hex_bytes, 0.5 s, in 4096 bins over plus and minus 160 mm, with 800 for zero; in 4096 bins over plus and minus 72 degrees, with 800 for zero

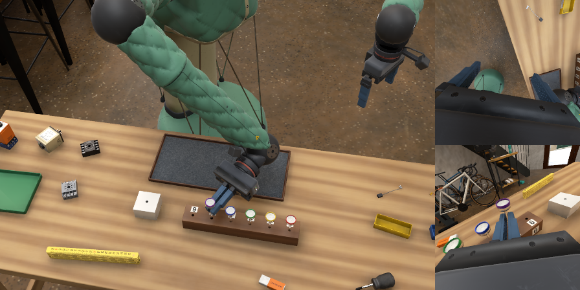R -50 1085 683, -64 22 -73, -75 0 66, 5. L 377 930 933, 0 100 0, -72 0 -69, 110. Camera 1165, -3 77 63, 100 3 0

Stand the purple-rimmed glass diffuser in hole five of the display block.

7C07F3809800800800F108017FD800800800800000
